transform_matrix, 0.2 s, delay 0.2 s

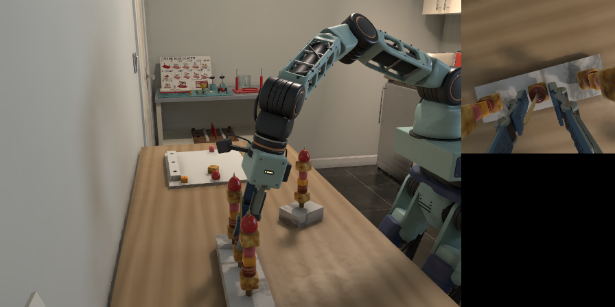R 667 323 108, 26 -1 -97, -2 -100 0, 36. Base. Camera 793 1010 504, -14 -94 -31, -99 15 -1
matrix: 0.967 -0.018 0.255 0.667 -0.017 -1.000 -0.007 0.323 0.255 0.003 -0.967 0.108; gripper: 0.036
base: 0.000 0.000 0.000

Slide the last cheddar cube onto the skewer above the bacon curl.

matrix: 0.967 -0.017 0.256 0.681 -0.016 -1.000 -0.006 0.323 0.256 0.002 -0.967 0.114
